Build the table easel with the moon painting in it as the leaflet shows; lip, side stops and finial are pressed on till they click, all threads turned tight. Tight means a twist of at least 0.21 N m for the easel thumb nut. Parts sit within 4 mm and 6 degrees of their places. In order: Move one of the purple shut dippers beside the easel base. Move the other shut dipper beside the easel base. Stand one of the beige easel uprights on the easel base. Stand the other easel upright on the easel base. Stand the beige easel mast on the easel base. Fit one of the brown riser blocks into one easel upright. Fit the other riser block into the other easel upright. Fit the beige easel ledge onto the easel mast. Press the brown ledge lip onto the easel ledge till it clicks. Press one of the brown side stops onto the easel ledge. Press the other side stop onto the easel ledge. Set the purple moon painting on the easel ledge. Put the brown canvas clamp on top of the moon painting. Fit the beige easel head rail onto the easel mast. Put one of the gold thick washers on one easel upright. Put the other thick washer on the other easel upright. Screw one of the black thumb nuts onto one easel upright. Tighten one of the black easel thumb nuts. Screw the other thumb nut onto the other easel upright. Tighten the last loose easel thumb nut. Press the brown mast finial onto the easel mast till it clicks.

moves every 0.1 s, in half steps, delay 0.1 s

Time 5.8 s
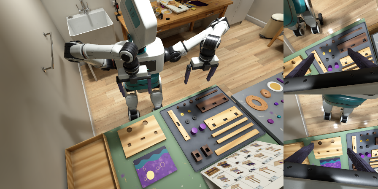C553 R484648360500600500599500510128e415594386 L575663390500600500599500510128e613613453

hold
R500494500 L500494500
R500482500e500482500 L500482500e500482500
R500466500e500464500 L500466500e500464500
R500454500e500456500 L500454500e500456500
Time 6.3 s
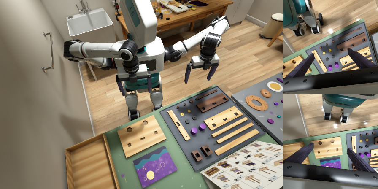C553 R484643360500600500599500510128e415590387 L575659390500600500599500510128e612609453

R500450500e502458501 L500450500e497454500
R500454500e502460501 L500456500e497458500
R500460500e500462500 L500460500e500462500
R500462500e500462500 L500462500e500462500
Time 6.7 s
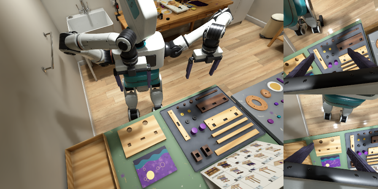C553 R484633360500600500599500510128e415581387 L575649390500600500599500510128e612599453

R500470500e498462499 L500470500e503466500
R500486500e497472497 L500486500e506478500
R500498500 L500498500
hold
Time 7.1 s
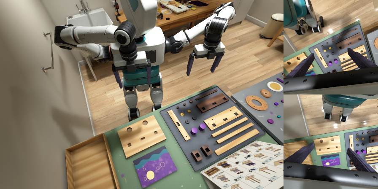C553 R484629360500600500599500510128e415575386 L575645390500600500599500510128e613594453

hold
hold
hold
R502500501
R507500504501502496500
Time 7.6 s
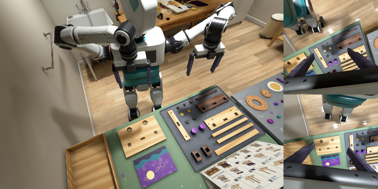C553 R484629360500600500599500510128e415575386 L575645390500600500599500510128e613595453

R515502507505506491500
R522504511507512485500
R531502516511516481500
R538500520515518476500e481506497
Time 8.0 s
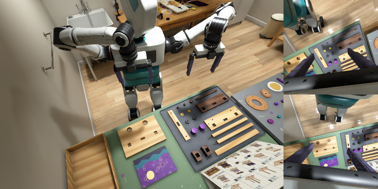C553 R489630363511599505599489502128e413577385 L575645390500600500599500510128e613595453

R547496525519524472500e477506499
R555488529523530467500e474512496
R560480528529534464500e468516494
R563470528536538462500e466518494
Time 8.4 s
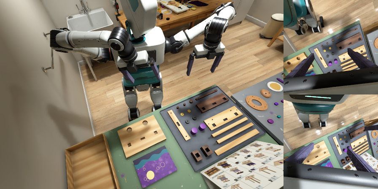C553 R501627368537592516592467476128e407579385 L575645390500600500599500510128e613595453

R564456527542542460500e463520494
R563442522549546458500e460522494
R559428511558550458500e457524495
R552416498566554457500
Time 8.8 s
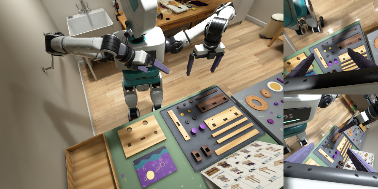C553 R515615373570566526563459434128e399583384 L575645390500600500599500510128e613595453

R543406481574556458500
R529400464581556459500
R513402442589556458500
R494408421595556458500
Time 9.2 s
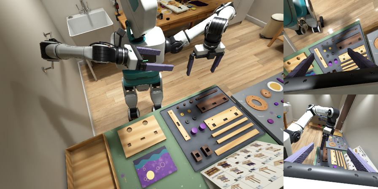C553 R522596367594530519523491403128e392588383 L575645390500600500599500510128e613595453

R474420401600556457500
R455440384605554458500
R435466373608552458500
R421494368609550457500
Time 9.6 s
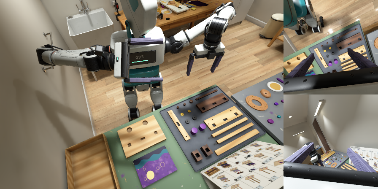C553 R514581344599494485492563423128e381596385 L575645390500600500599500510128e613595453

R406526371610550455500
R393558379609552457500
R386588393606552457500
R382614414602552459500
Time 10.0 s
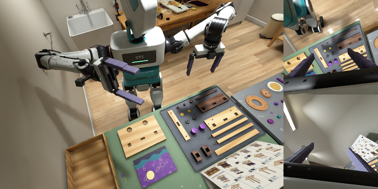C553 R488592315577496437511599507128e370607390 L575645390500600500599500510128e613595453

R375634434598554460500
R372644455592556464500
R374650481587558467500
R378652506581558470500
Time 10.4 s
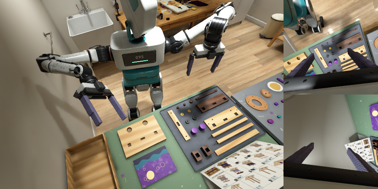C553 R460624305549530418553564555128e362616396 L575645390500600500599500510128e613595453

R387648529575556475500
R397638549569554481500
R405626564564550484500
R416610573557548489500
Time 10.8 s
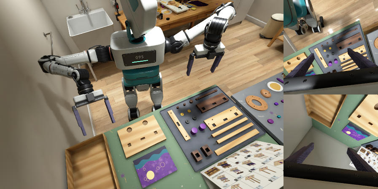C553 R437655316525565428584522549128e357623403 L575645390500600500599500510128e613595453

R426594579553544493500
R438578578546538495500
R447564573539532497500
R455552567534528500500
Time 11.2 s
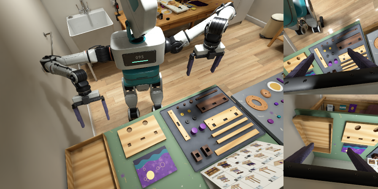C553 R423673333511586450597503526128e354627409 L575645390500600500599500510128e613595453

R463540558527524502500
R472528547521518503500
R481518534517512502500
R490510521510508501500
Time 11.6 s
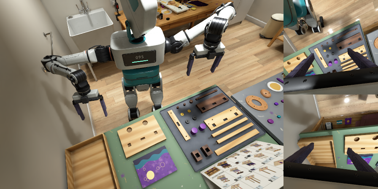C553 R417680344504593464599500512128e353628411 L575645390500600500599500510128e613595453

R496504507
hold
R500500500
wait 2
B500500497
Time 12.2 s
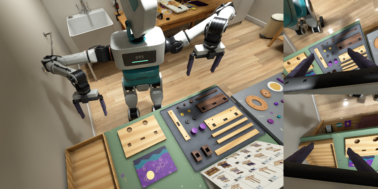C553 R416680346504594466599500510128e353629411 L575645390500600500599500510128e613594453

B499500489
B498500479
R497500500 B497500469
B496500460
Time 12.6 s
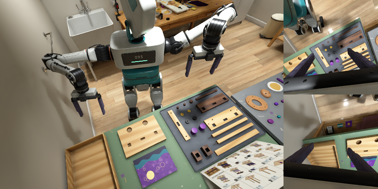C553 R410680351501594466600500504128e350629420 L571645385500600500600500504128e612594446

L498500499 B495500452
B495500445
R499500502 B494501438
B493501432
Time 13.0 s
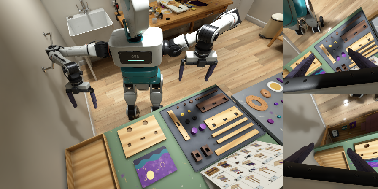C553 R393681367496594466599500487128e347629446 L558645374500600500599500488128e609594427

L500500500 B493500428
B493500424
B493501422
B492501421
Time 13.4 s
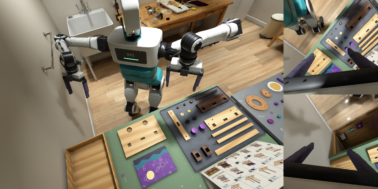C553 R376681394488594468594500465128e349629482 L538645362500600500594500465128e599594402

B492500422
B493500424
B493501427
B493501431
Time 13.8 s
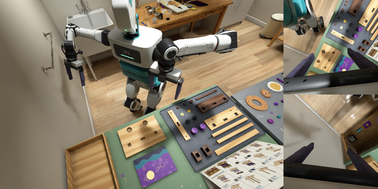C553 R365681425481594471583500444128e360629516 L515645356500600500583500444128e584594380

B494500436
B495500442
B495500449
B496500458
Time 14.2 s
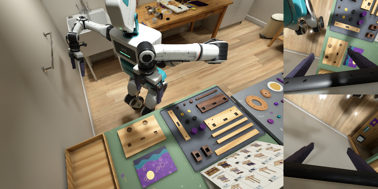C553 R362681450476594475571500430128e373629541 L497645355500600500571500430128e569594366

B497500467
L500500500 B498500476
R500500497 L501500498 B499500485
L503500500 B498500495
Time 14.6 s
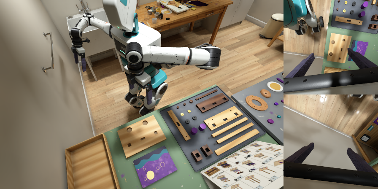C553 R362680460474594477565500424128e379629550 L489645355500600500566500424128e563594361

B490500509
B476500525
R504498501 L506498502 B461499539
R506496500 B450498549
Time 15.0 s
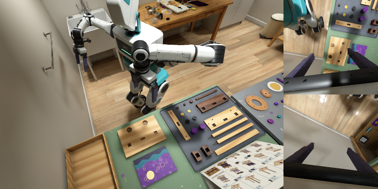C553 R369681458476594476570500429128e382629549 L503645361500600500570500429128e576594372

B445497555
R500500500 B446497555
B451498550
B461499540
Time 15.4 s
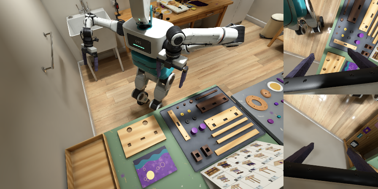C553 R389680455480594472581500441128e386628546 L538645382500600500581500441128e607595404

B475499526
R496502499 B491499511
B508500510
L495502496 B525501523
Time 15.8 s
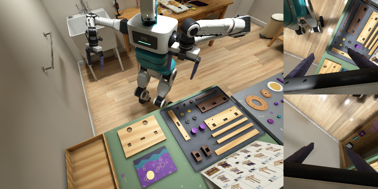C553 R394680453481594471584500446128e386629544 L547645389500600499584500446128e615595414

L498502496 B539501540
L501502496 B549502553
R500502497 B554503559
B553503559
